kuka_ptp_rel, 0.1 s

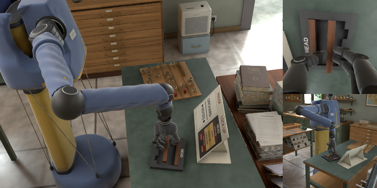R joints 107 71 -126 108 -67 1 -45, 630 -543 56, 1 5 -100, -98 17 0, 15, tips 0 -18 176, 15 19 178, -15 19 178. Torso joints 784. Camera 592 -1601 1289, -5 77 -64, 100 0 -7

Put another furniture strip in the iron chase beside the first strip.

PTP_REL {A1 -0.19, A2 -0.14, A3 0.07, A4 -0.51, A5 -0.03, A6 0.84, A7 0.20}
GRIP(0.5)
